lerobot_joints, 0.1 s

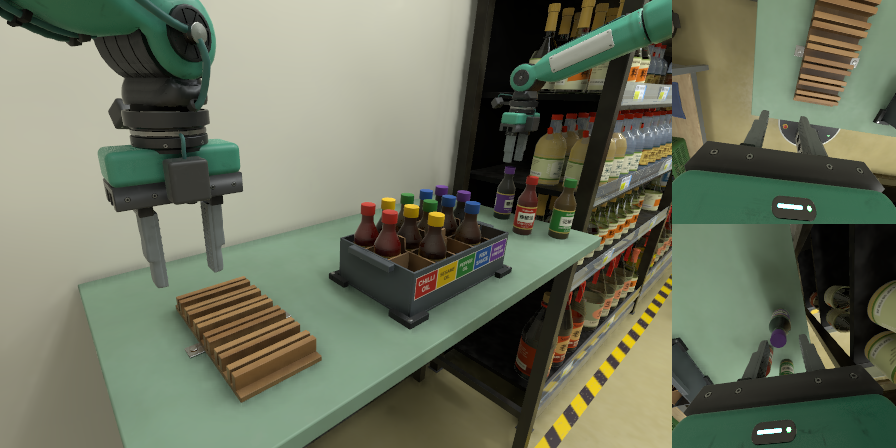R joints 64 65 -88 68 88 -66 3, 585 -600 179, 1 0 -100, 1 -100 0, 44. L joints 72 72 -113 127 -121 63 -112, 367 339 182, 0 0 -100, 8 -100 0, 44. Torso joints 858. Base. Camera 7 407 353, 77 -53 -35, -56 -83 2
{"right_j1.pos": 64.4, "right_j2.pos": 64.7, "right_j3.pos": -87.8, "right_j4.pos": 68.2, "right_j5.pos": 87.8, "right_j6.pos": -65.9, "right_j7.pos": 3.4, "right_grip.pos": 40, "left_j1.pos": 72.3, "left_j2.pos": 71.7, "left_j3.pos": -112.7, "left_j4.pos": 126.6, "left_j5.pos": -120.5, "left_j6.pos": 63.0, "left_j7.pos": -112.2, "left_grip.pos": 40, "t1.pos": 858.4, "forward.pos": 0.0, "left.pos": 0.0, "turn_left.pos": 0.0}

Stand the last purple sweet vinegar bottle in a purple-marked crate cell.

{"right_j1.pos": 64.1, "right_j2.pos": 64.6, "right_j3.pos": -87.9, "right_j4.pos": 68.5, "right_j5.pos": 87.6, "right_j6.pos": -65.6, "right_j7.pos": 3.9, "right_grip.pos": 40, "left_j1.pos": 72.3, "left_j2.pos": 71.7, "left_j3.pos": -112.7, "left_j4.pos": 126.6, "left_j5.pos": -120.5, "left_j6.pos": 63.0, "left_j7.pos": -112.2, "left_grip.pos": 40, "t1.pos": 858.4, "forward.pos": 0.0, "left.pos": 0.0, "turn_left.pos": 0.0}
